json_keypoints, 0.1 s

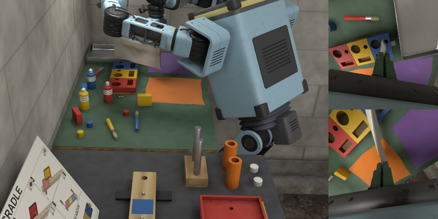R 388 159 186, 0 -1 -100, 30 -95 1, 2. L 583 218 184, 0 0 -100, 30 -95 -1, 3. Base. Camera -907 1424 898, 60 -62 -50, -70 -71 3
{"right": {"points": [388.0, 160.3, 306.5, 384.4, 169.8, 186.4, 391.0, 148.5, 186.6]}, "left": {"points": [583.1, 217.1, 304.4, 586.2, 206.8, 184.4, 579.4, 228.6, 184.5]}, "base": [0.0, 0.0, 0.000]}

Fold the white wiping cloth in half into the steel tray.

{"right": {"points": [387.9, 160.3, 306.5, 384.7, 168.7, 186.4, 390.6, 149.6, 186.6]}, "left": {"points": [583.1, 217.1, 304.4, 586.7, 205.5, 184.4, 579.0, 229.9, 184.5]}, "base": [-0.2, 0.0, 0.000]}
